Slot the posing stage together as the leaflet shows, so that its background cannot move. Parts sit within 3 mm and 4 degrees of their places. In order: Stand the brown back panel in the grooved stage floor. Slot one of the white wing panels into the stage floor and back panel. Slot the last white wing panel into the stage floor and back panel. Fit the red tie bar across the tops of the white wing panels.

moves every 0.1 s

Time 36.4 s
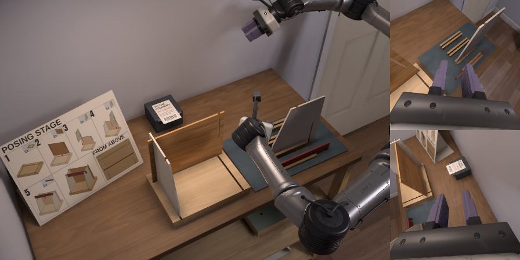C547 R544729577420557481477500597028e653724620 L553753491534557574591500458028e574727382

L527507525500518500500
L526507525500518500500e481493526
L524507524500518500500e481492529
L523507522500518500500
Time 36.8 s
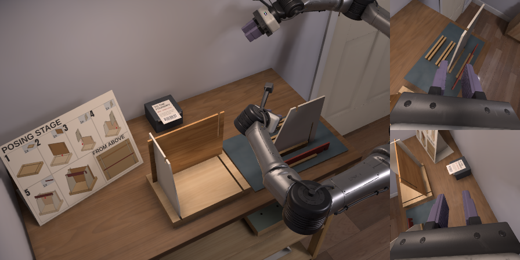C547 R544729577420557481477500597028e653724620 L564756502553558562576500435028e566724394

L523507522500518500500
L522506521500518500500
L520506520500518499500
L519505519500516499500
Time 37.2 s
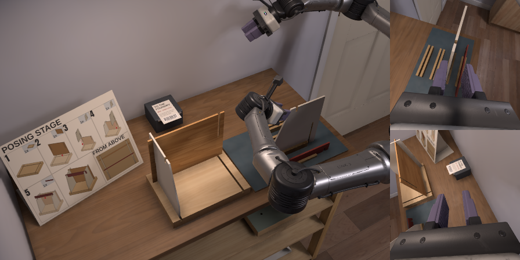C547 R544729577420557481477500597028e653724620 L574759511569557545555500417028e558724409

L515504515500513500500
L510503510500509500500
L505501504500504500500
L502500501
